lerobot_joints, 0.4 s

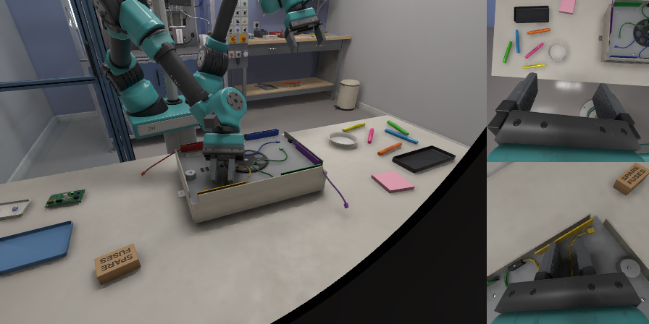R joints -11 56 95 -108 50 -50, 813 -138 84, 65 -43 -63, -55 -84 0, 28. L joints -3 4 126 -55 20 -154, 555 326 317, 61 -2 -79, -25 -95 -17, 94. Camera 1255 -341 422, -74 43 -52, 51 86 -1
{"right_j1.pos": -10.5, "right_j2.pos": 55.8, "right_j3.pos": 94.6, "right_j4.pos": -108.5, "right_j5.pos": 49.9, "right_j6.pos": -50.1, "right_grip.pos": 29, "left_j1.pos": -3.0, "left_j2.pos": 3.7, "left_j3.pos": 126.2, "left_j4.pos": -55.5, "left_j5.pos": 20.2, "left_j6.pos": -153.5, "left_grip.pos": 100}

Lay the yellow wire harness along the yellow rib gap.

{"right_j1.pos": -10.4, "right_j2.pos": 56.0, "right_j3.pos": 94.6, "right_j4.pos": -108.7, "right_j5.pos": 49.9, "right_j6.pos": -49.8, "right_grip.pos": 0, "left_j1.pos": -3.0, "left_j2.pos": 3.8, "left_j3.pos": 126.2, "left_j4.pos": -55.4, "left_j5.pos": 20.2, "left_j6.pos": -153.6, "left_grip.pos": 100}
